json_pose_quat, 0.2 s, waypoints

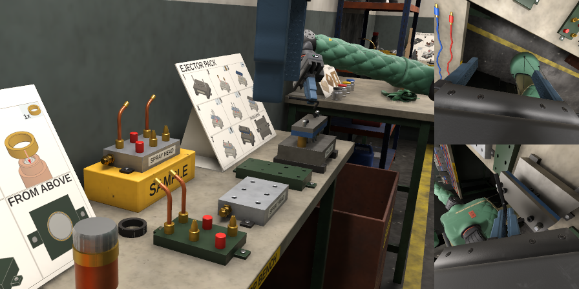R 538 -452 176, -25 71 -66, 39 -56 -74, 6. L 515 451 352, 0 0 -100, 0 -100 0, 110. Camera 465 835 403, 25 -93 -28, -96 -27 4
{"right": {"position": [0.538, -0.452, 0.176], "rotation": [0.409, -0.882, -0.234, 0.031], "gripper": 0.006}, "left": {"position": [0.515, 0.451, 0.352], "rotation": [0.001, -1.000, 0.000, 0.001], "gripper": 0.110}}

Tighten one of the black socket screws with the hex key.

{"right": {"position": [0.539, -0.458, 0.179], "rotation": [0.483, -0.846, -0.222, 0.035], "gripper": 0.000}}
